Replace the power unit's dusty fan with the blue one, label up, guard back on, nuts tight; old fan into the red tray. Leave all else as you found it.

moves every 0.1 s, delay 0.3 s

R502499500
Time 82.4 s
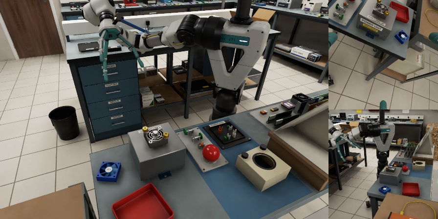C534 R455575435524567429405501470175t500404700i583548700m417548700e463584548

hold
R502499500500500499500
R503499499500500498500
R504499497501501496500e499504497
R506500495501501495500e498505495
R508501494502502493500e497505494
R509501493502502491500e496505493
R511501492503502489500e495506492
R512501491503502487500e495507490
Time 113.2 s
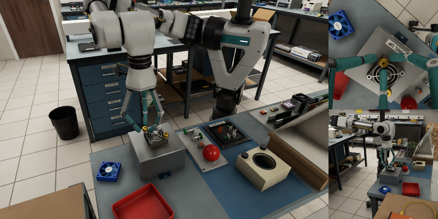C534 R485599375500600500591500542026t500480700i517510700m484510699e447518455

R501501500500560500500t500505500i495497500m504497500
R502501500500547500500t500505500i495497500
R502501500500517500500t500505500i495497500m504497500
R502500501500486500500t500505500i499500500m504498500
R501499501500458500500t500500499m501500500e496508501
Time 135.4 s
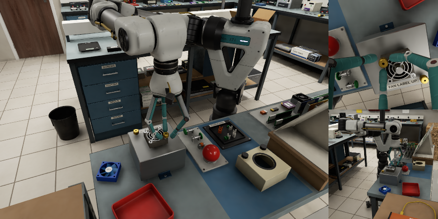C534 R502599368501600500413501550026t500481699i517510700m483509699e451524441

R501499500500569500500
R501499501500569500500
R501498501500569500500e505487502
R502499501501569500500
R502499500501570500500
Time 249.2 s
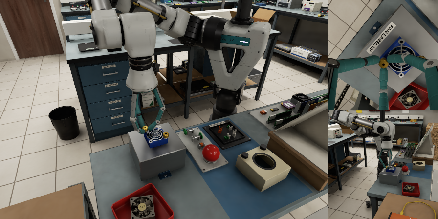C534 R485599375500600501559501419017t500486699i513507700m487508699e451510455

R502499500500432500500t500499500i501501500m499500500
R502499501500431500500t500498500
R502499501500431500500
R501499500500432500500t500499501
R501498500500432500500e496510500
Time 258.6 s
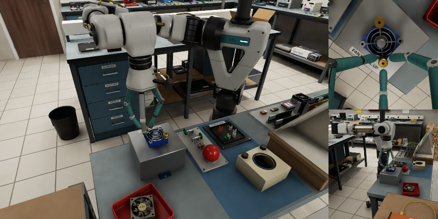C534 R485599375500600500422500437026t500481700i517510699m484510699e444531453

R501501501501454500500t500505500m504498500
R501501500501483500500t500504500i496498500m504497500
R501500500500513500500t500504500i496498500m504497500
R502499500500541500500t500499500i501500500e500496502
R502499500500557500500t500504499i496498499m504498499
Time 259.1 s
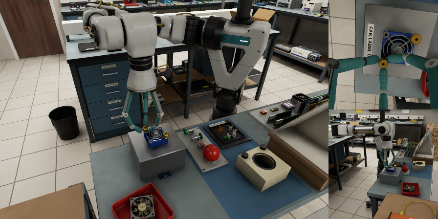C534 R485600375500600500504500400017t500486699i514508699m487508699e443534453

R502499500500565500500t500509497i489495496m510494496
R502499500500568501500t500511496i487494495m511492495
R502499500499569501500t500512496i487493495m513491494e500494503
R501499500499569501500t500512495i486492494m514490493
R501499500499569500500t500514495i484491494m516490493
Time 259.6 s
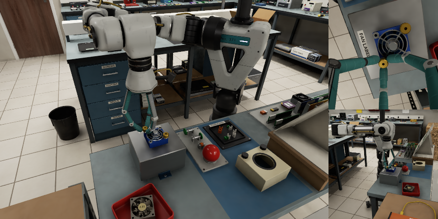C534 R485600375500600501453501412014t500487700i512507699m489507700e443532453

R501499500500569500500e500494503
R501498500500569500500
R501498500500569500500
R501499500500569500500e501493503
R501499500500569500500
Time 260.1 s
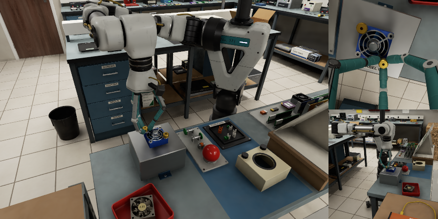C534 R485600375500600500400500496012t500488699i511506699m490506699e444530453

R501499500500568501500
R501498501500568501500
R501499501500569501500e501491504
R501499501500569501500
R501499501500569501500
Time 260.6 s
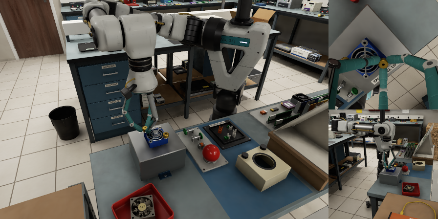C534 R485600375500600501445500584012t500488699i511507699m489506699e445526454

R501499501499569500500
R501499501499569500500e502492503
R501498501500569500500
R501498501500569500500
R501499500500568500500t500513496m516489493e504489501
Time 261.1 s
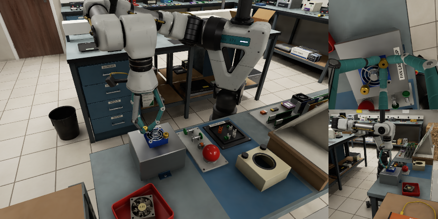C534 R485600375500600500544500590012t500488699i511506699m489506699e446522454

R501499501500568501500
R502498501500569501500
R502499501500569500500
R501499500500567500500
R501499501500559500500e504490501
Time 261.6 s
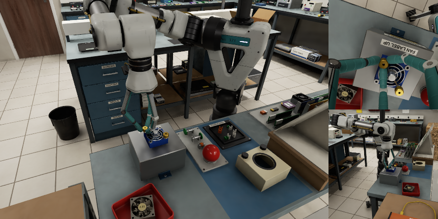C534 R485600375500600500600500498012t500488699i511507699m489506699e448516455

R501498500500549500500
R502498500500531500500i485490493
hold
hold
hold
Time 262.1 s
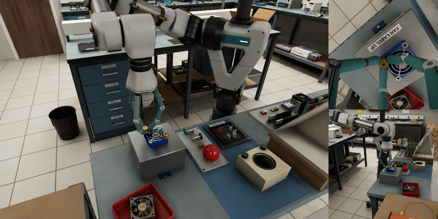C534 R485600375500600501565500424012t500488699i511507699m489506699e450512455

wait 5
R502497500t500506498i492495497m508494497
Rt500501500i500500501m500500501
R502496500t500499500i501500500m499501500
R502496501499498500500t500499500i501501500
R501497500500487500500t500499499i502501499m499501499
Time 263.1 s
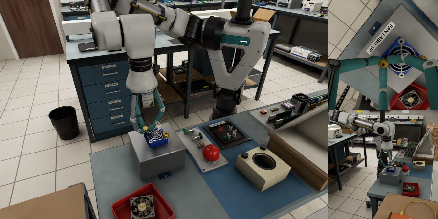C534 R485600375500600501555500417013t500487699i511506699m489506699e450512455

R501497501500472500500t500498499m498501499
R501498500500454501500t500496500i503502500m497502500
R501498500500442500500m497502500
R502499501500435500500e495511500
R501499501500433500500
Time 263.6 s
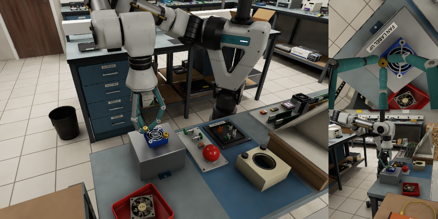C534 R485599375500600500566500425018t500484699i514508699m487508699e450512455

R502499500500432500500
R502499500500431500500
R501499500500431500500
R501499500500431500500i501501500e496511500
R501499501500431501500
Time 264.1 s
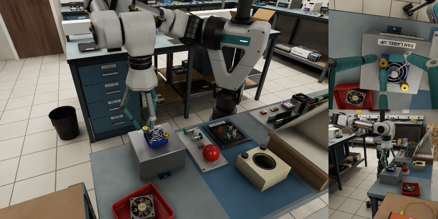C534 R485599375500600500600500509025t500481699i516509699m484510699e447517455

R502499500500431501500
R502499501500431500500
R502499501500432500500e496511501
R501499500500432500500
R501499500500432500500
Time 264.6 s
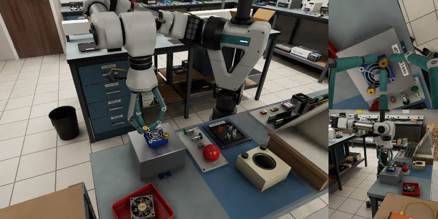C534 R485599375500600500542500591025t500481699i517510699m484510699e446522454

R501499500500431500500e498509499
R501499500500431500500
R502498501500431500500
R502499501500431500500
R502499500500431500500e497508500
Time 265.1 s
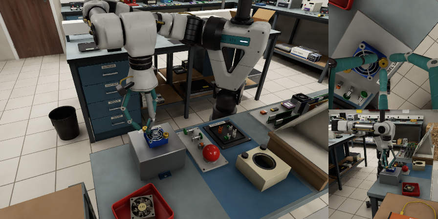C534 R485599375500600500444500583025t500481699i517510699m484510699e445526454

R501499500500431500500
R501498500500432500500
R501499501501432500500e498508500
R502499501501432500500
R502499500500431500500
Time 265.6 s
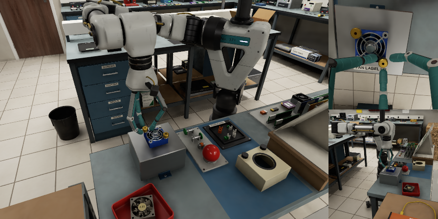C534 R485599375500600500400500494025t500481699i517510699m484510699e444529453

R502499500500431500500e498507501
R501501500500433500500t500502500i498499500m501499500
R501501501500440500500t500505500i496498500m503498500
R502502500500454500500i496498500
R502500500500483500500t500505500i496498500m503498500
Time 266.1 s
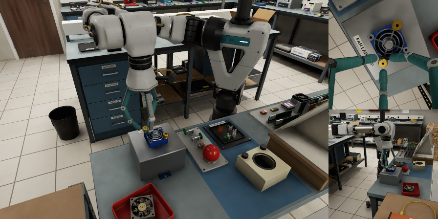C534 R485599375500600500454500411025t500481699i517510699m484510699e443533453

R502500500500514501500t500501500i496497500m503498500e500498501
R502499500500541501500t500499500m503498500
R502499500500557501500i501500500m499500501
R501499501500565500500t500507498i494498498m505497498e500495503
R501499501499568500500t500512496i487493495m512492495
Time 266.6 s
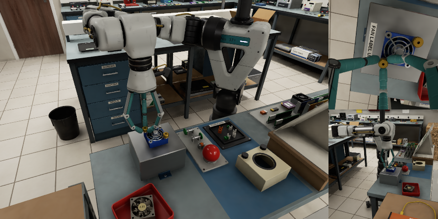C534 R485600375500600500502500400016t500486700i512507700m488507699e443534452

R501499501499569500500t500515495i482490493m517490493
R501499500499569500500e500494503
R501498500500569500500i482491492m515489493
R501498500500568500500
R501498500500568500500
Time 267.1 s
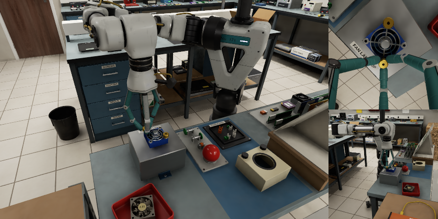C534 R485600375500600500421500439013t500488699i511506699m489507699e443532453

R501498501500569501500e501492503
R502498501500569501500
R502498501500569501500
R502498501499569500500
R501498501499569500500e501492504
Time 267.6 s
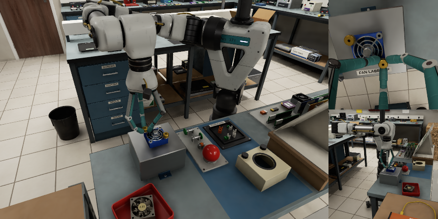C534 R485600375500600500407500536012t500488699i511506699m489507699e444529453

R502498500500569500500
R502498500500568500500
R502499500500568500500
R502498500500569501500e502490503
R502498500500569501500t500511496i484492494m513491494
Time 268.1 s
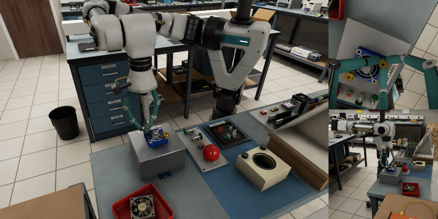C534 R485600375500600500484500599012t500488699i511506699m489507699e445525454

R502498500500569501500t500513496i483491493m515490494
R502499500500569500500
R501498500499569500500e503490503
R502498500499569500500
R502498500500569500500
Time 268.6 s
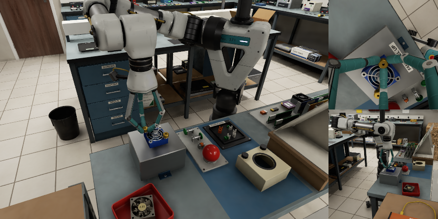C534 R485600375500600500577500564012t500488699i511506699m489507699e446521454

R502499500500568500500
R501499500500567500500e504490501
R502498500500559500500
R501498500500549500500
R501498500500531500500t500511496i484494494m512491495
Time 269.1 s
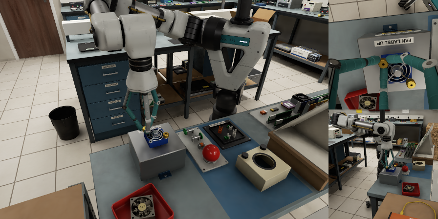C534 R485600375500600500594500467012t500488699i511506699m490507699e448516455

Rt500509497i487495495m509493496
Rt500510497i486494495m510492496
Rt500509497i487494495m509493496
hold
Rt500507498i489495496m508494497
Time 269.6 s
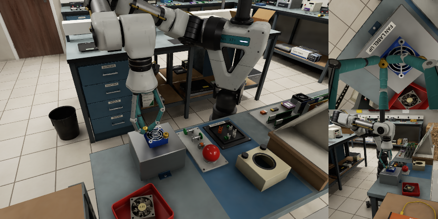C534 R485600375500600500555500417012t500488699i511506699m489507699e449513455

Rt500503499i496498499m503498499
Rt500499500i501500500m499500500
R502497500t500499500i501501500m499501500
R502497500500498501500t500498500i501501500m498501500
R502497500500486501500t500498500i501501500m498501500
R502497500500472500500t500496500i503502500m497502500
R501498501500455500500m497501500
R501499501500442500500i502502500e495510501
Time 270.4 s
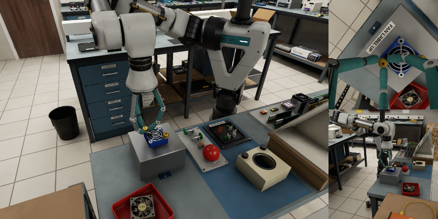C534 R485599375500600500556500417018t500485699i513507700m487508699e449513455

R501498501500435500500t500499500
R502498500500432500500m499500500
R502499500501432500500
R501499500501431500500
R501499500500431500500e496512499
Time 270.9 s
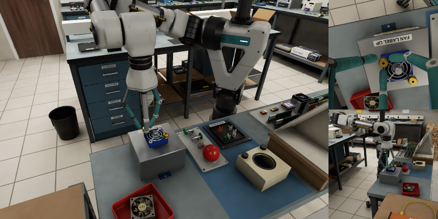C534 R485599375500600500598500478025t500481700i516510700m484509699e448516455

R501499501500431500500
R502499501500431500500
R502499501500431500500e496510501
R502499500500432500500
R501498500500432500500
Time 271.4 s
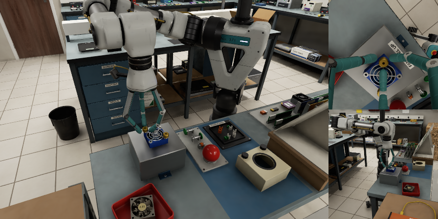C534 R485599375500600500568500573026t500481700i516510700m483510700e446521454

R501499500500432500500e497511499
R501499501500431500500
R502499501500431500500e497509501
R502499501500431500500
R501499500500431500500
